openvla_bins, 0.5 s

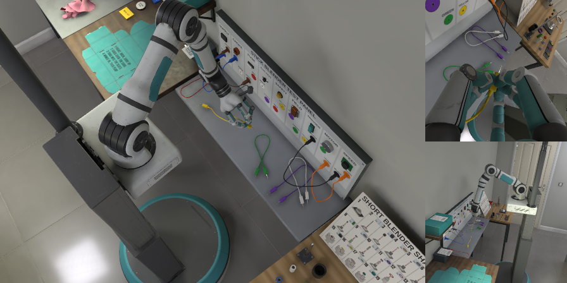R 135 -71 1649, 57 76 31, -80 59 2, 7, tips 0 -11 140, 6 -3 138, 6 7 140, -3 13 142, -11 -9 142. Base. Camera 1692, -7 -45 -89

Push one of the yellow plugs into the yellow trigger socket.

173 141 116 122 98 67 0 128 128 128 128 128 128 128 128 128 128 128 128 128 128 128 128 128 128
